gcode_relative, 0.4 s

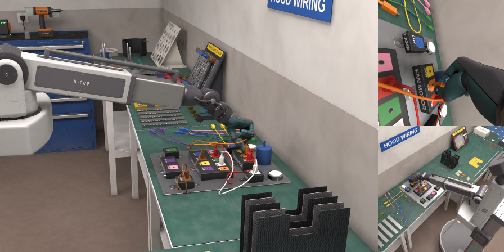R 783 120 66, 27 -35 -90, 81 59 1, 0, tips 16 37 121, 16 60 122, 7 33 70, -8 29 64, -17 31 57. Base. Camera 357 -1375 678, 14 93 -33, 99 -15 0

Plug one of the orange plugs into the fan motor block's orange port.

G91 G1 X1.9 Y-1.3 Z0.7 A13.4 B9.7 C1.5 S0.0
